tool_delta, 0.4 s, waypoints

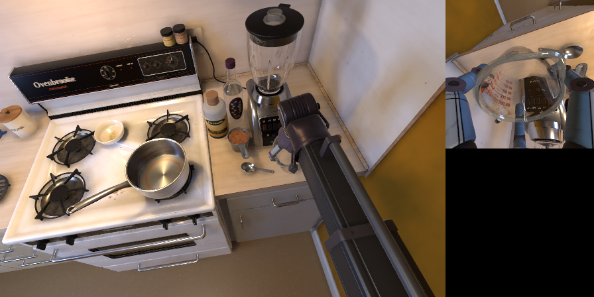R 154 617 406, 14 96 25, -76 -6 64, 104, tips 0 -63 146, 53 31 147, -49 27 147. Camera 1685, -9 82 57, 99 11 0

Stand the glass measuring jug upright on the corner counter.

R420484531502524501485t500537497i454467485m538473487
